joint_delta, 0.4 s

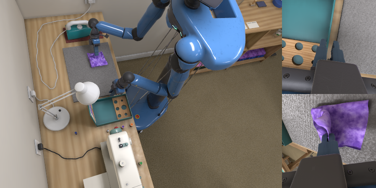R joints 17 7 93 36 -109 -15, 459 -200 976, -2 58 -81, 13 -81 -58, 2. L joints -17 -17 129 -9 -90 21, 398 152 1020, 41 4 -91, 9 -100 0, 14. Torso joints 831. Base. Camera 562 700 2375, -24 -35 -91, -96 20 19

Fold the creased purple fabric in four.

R553535383518523417498 B500500500
